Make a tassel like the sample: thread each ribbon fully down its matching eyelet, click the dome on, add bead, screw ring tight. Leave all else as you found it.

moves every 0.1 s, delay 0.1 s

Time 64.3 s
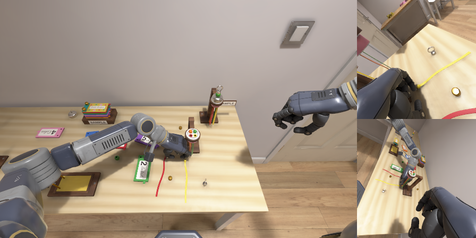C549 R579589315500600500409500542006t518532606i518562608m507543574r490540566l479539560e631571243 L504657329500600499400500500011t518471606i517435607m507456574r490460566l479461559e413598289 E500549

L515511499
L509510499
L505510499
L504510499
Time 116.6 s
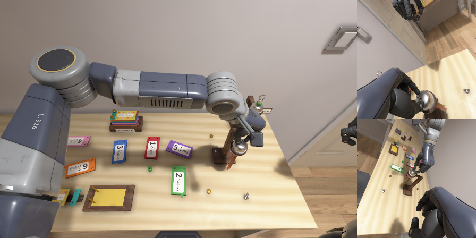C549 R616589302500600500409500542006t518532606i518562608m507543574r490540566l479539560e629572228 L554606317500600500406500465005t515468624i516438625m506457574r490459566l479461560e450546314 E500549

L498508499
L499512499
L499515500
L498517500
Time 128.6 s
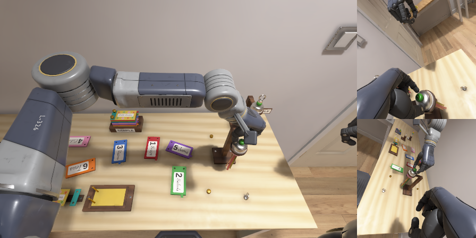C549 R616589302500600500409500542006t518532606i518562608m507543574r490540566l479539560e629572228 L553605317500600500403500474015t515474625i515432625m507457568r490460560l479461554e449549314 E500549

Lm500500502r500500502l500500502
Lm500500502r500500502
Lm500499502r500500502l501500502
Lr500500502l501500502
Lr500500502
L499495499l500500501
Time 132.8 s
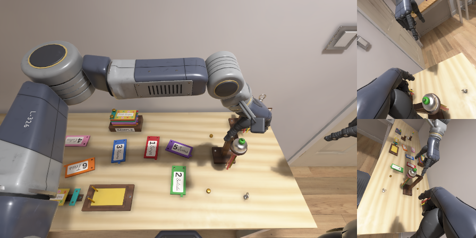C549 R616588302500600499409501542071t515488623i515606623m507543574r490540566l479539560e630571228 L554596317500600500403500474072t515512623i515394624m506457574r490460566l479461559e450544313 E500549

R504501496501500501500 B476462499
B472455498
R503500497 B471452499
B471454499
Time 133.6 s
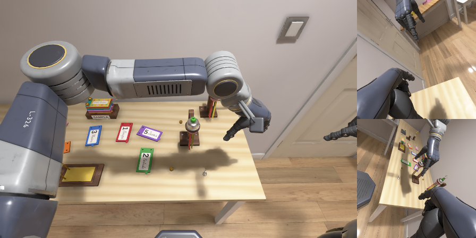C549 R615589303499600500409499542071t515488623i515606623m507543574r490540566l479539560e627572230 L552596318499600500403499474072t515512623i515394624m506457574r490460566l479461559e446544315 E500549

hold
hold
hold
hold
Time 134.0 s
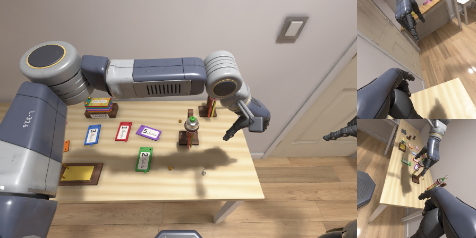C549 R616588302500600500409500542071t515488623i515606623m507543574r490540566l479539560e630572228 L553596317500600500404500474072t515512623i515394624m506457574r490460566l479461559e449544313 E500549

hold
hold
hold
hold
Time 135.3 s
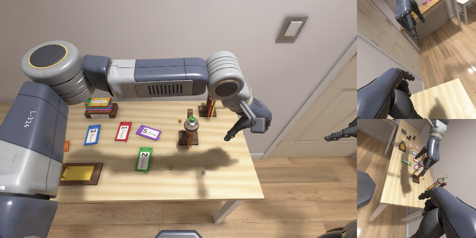C549 R616589302500600500409500542071t515488623i515606623m507543574r490540566l479539560e629572228 L553596317500600500403500474072t515512623i515394624m506457574r490460566l479461559e449544313 E500549

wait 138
L495509498501502500500t500488502i500512502
L490520497503505500500t500483500i500517499
L484531496505508500500t500485498i500515497
L480540495506511501500t500490493i500512487e484518501
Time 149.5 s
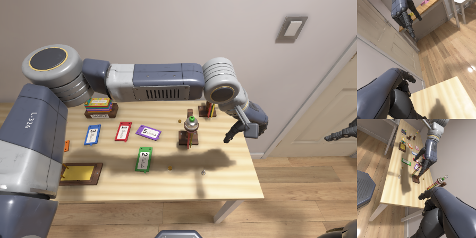C549 R616589302500600500409500542071t515488623i515606623m507543574r490540566l479539560e629572228 L551601317500600502403500477055t515502625i515406625m506457574r490460566l479461559e447546314 E500549

L477546495507512501500t501489485i501512484e483520500
L477548495507512500500t501490486i501510488e482523499
Re500501500 L477549495507512500500t501489490i501510495e482524498
L476549495507512500500t501489496i501509499e482526496
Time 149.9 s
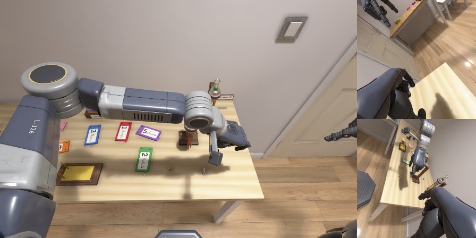C549 R616589302500600500409500542071t515488623i515606623m507543574r490540566l479539560e629572228 L542621315500599512400501495031t516486611i516423609m506457574r490460566l479461559e439556313 E500549

L477547495507512500500t501488499e482525495
L479544495507511499500t500497499i500501499m500500499r500500499e486521495
L483534496505509499500t499503499i500503500m500500501r500500501
L488523497503506500500t500497499i500505500m500500501
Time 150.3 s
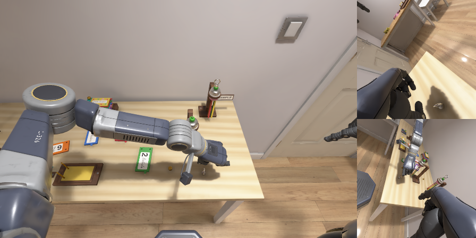C549 R616589302500600500409500542071t515488623i515606623m507543574r490540566l479539560e629572228 L533642314503597523401500513014t517474607i517432607m506457574r490460566l479461559e432566311 E500549

L494512498502503500500t500498500r500500501
Lt501497500
L499499499t501497500i500502500
hold
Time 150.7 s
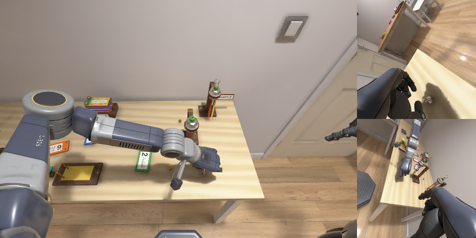C549 R616588302500600500409500542071t515488623i515606623m507543574r490540566l479539560e629572228 L530648314505597525402500519012t517473606i518436608m506457575r490460566l479461559e430569310 E500549

Li500501500
Lt500499499i501503499m500500499r500500499
Lt500498500i500501500m500499500
Lt500499499i500502499m500500499
Lt500499500i500499500m500500501
hold
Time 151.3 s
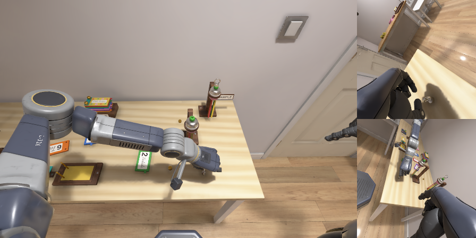C549 R616588302500600500409500542071t515488623i515606623m507543574r490540566l479539560e629572228 L530648314505597525402500519006t518469606i518438607m506457574r490460566l479461559e430569310 E500549

Lt500500501
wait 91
L499509500500504500500
L499517501500507500500
L499519502500506500500
L500517502500503500500
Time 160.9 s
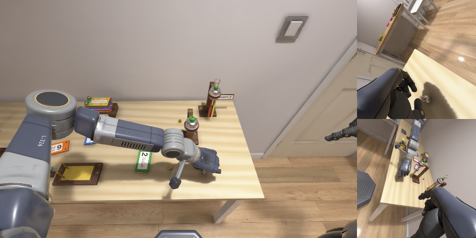C549 R616588302500600500409500542071t515488623i515606623m507543574r490540566l479539560e629572228 L530652314506597525403500524007t518469607i518438607m506457575r490460566l479461559e431570311 E500549

L500516503e506508500
L500514502
L500508501
hold
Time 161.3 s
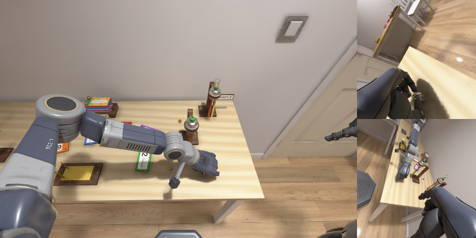C549 R616588302500600500409500542071t515488623i515606623m507543574r490540566l479539560e629572228 L530659315507597525404500527007t518469607i518438607m506457575r490460566l479461559e433574310 E500549

hold
Lt500496500i500504501
Lt500495500
Li500505500
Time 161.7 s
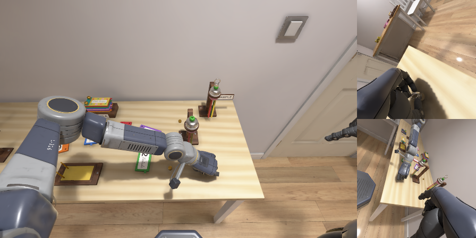C549 R616588302500600500409500542071t515488623i515606623m507543574r490540566l479539560e629572228 L530660316507597525404500527005t518468607i518438608m506457575r490460566l479461559e433574310 E500549

Li501506500
Lt500499500i501506500
Lt500499500i501505500
Lt500498500i500504499
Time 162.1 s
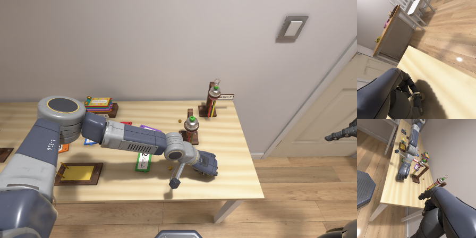C549 R616588302500600500409500542071t515488623i515606623m507543574r490540566l479539560e629572228 L530660316507597525404500527000t518464607i519445608m506457575r490460566l479461559e433574310 E500549

Lt500502500i500501500
Lt501496497i501505497m500500498r500500499
Lt501489493i502511493m500500497r500500497l501499498
Lt502484491i503514490m500500497
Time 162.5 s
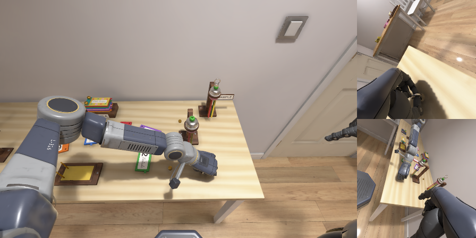C549 R616588302500600500409500542071t515488623i515606623m507543574r490540566l479539560e629572228 L530660316507597525404500527000t518463606i519449608m506457574r490460565l479461559e433574310 E500549

Lm500500497r500500497l501500497
Lm500500497r500500497l500500498
Lt502484490m500500497r500500497l500500498
Lm500500497r500500497l500500498
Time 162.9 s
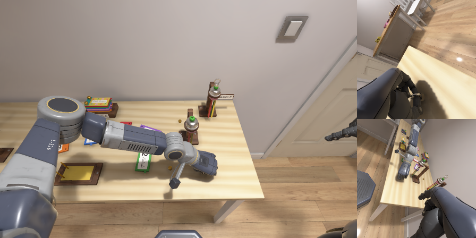C549 R616588302500600500409500542071t515488623i515606623m507543574r490540566l479539560e629572228 L530660316507597525404500527000t517463606i519450607m506456570r490460562l479461556e433574310 E500549

hold
Lm500500497r500499497l500499498
hold
Lm500500497l500499498
hold
Lm500499498r499499499l500499499
hold
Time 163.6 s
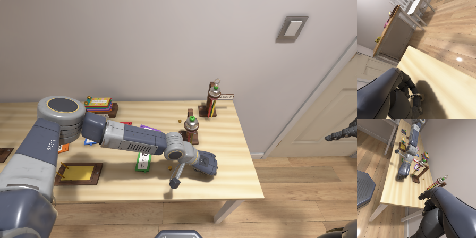C549 R616588302500600500409500542071t515488623i515606623m507543574r490540566l479539560e629572228 L530660316507597525404500527000t517463606i519450607m507456564r490459557l478459552e433574310 E500549

hold
Lr500498499l500499499
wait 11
R490502503497504504500t500502501i500498501 L498489497t503483489i503514491
R481505508493509508500t500507502i500493502 L498477495
R471507512489514511500t500511503i500488503l500500499 L498466497e493478502
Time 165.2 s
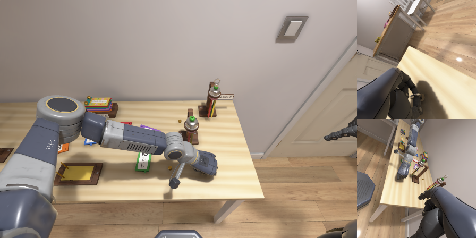C549 R615589303497600498410498545071t515488623i515606624m507543574r490540566l479539560e629572228 L530658315507597525404500527000t517463607i519450607m507455563r490457556l478458551e433573311 E500549

R464509515486518514500t500505501i500495501l500501500 L498458500500497500500t503482488i503514489e494472502
R461511516485520516500t500503500i500496500 L497452508500492500500e494468501
R460511516485521517500t500505499i500494499e497514506 L496449516500488500500e492467499
R460511516485521517500t500509499i500490499e496515504 L496448520500486500500e493468498
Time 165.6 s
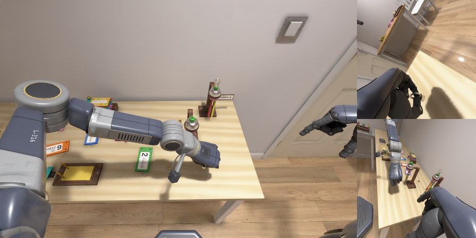C549 R599593309474595482426493567058t515497625i515596626m507543574r490540566l479539560e629577232 L529640316506597525402500521000t517462607i519450608m507455563r490457556l478458551e429561311 E500549

R460512515485520517500t500509500i500490500l500499500e494518503 L496447521500485500500e495468496
R460513515487520519500t500504500i500495500e492523499 L497447521500484500500e497468495
R460513515489521520500t500504500i500497500 L496447522500484500500e499468494
R460513514491521520500 L496447522500485500500e500469493
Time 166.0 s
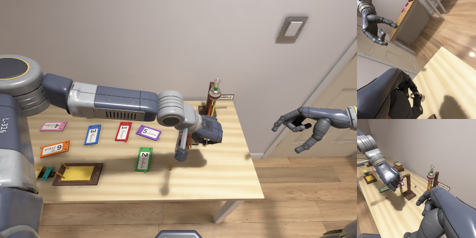C549 R580599316443578474452494588043t515506625i515585625m507543574r490540566l478539560e627585233 L528617326500597526400500498000t517462607i519450608m507455563r490457556l478458551e427546309 E500549

R459513513494521521500t500503500 L493450522500485500500e500471492
R459514513497521522500t500502500i500495500 L481464523501485500500
R460514512499520522500t501512499i501486499m500500498r500500498l501501498 L470480523501486500500
R462512511500519521500t500503500i500497500m499500500r500501500l501500500 L474496515500490500500
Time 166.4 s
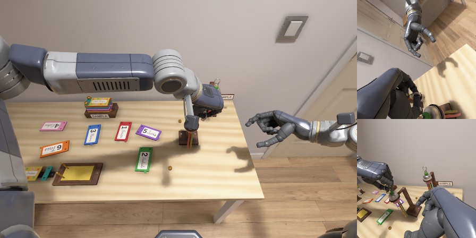C549 R561604323415552490484493599039t515509625i515582625m507543574r490540566l478539560e617601228 L523596336494597525403500475000t517462607i519450608m507455563r490457556l478458551e424534305 E500549

R465510511500517519500t500498500i500506500m500500501r500500501e469526483 L485507507500495500500
R466509510500516518500l500500501e496499487 L493508503
R466511510500517519500e508490493
R467512510500517518500e499501501
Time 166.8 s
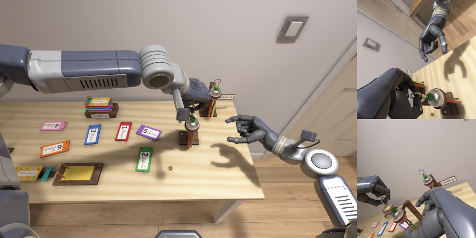C549 R545608329404524514513493599036t515511625i515582625m506543574r490540566l479539560e606611220 L516597341491597524406500465000t517462607i519450608m507455563r490457556l478458551e421534303 E500549

R469511509499514514500e488513506
R472508508499510509500e483517508
R476504507500506505500e485515510
R479502507500503503500
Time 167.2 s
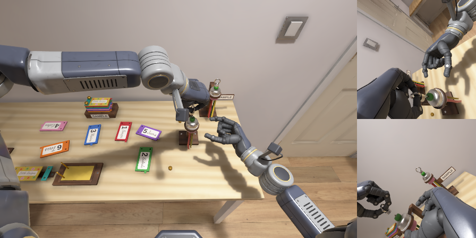C549 R531612335406502534534499594038t515510624i515583625m507543574r490540566l479539560e602615222 L516597341491597524406500465000t517462607i519450608m507455563r490457556l478458551e420534303 E500549

R481501507
R481500506 Li503515489
R481499506
R485499505t500506500i500494500 L499500499500499500500
